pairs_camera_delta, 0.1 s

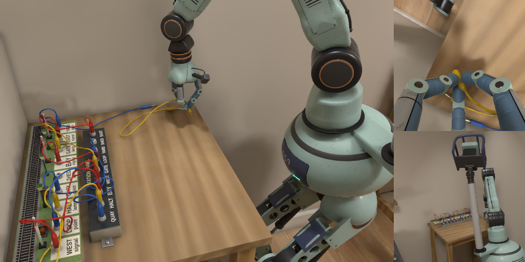R -32 -80 1126, 8 82 57, -96 22 -18, 6, tips 0 -10 145, 11 5 146, -10 5 145. Base. Camera 612, 0 -83 -55

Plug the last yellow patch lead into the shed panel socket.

position x=+0 y=+0 z=+0 rotation rx=+0.0 ry=+0.0 rz=-0.1 grip=-6 thumb thumb_x=+0 thumb_y=+5 thumb_z=-3 index index_x=-14 index_y=-6 index_z=-7 middle middle_x=+13 middle_y=-4 middle_z=-7 | base forward=+0 left=+0 turn_left=+0.0
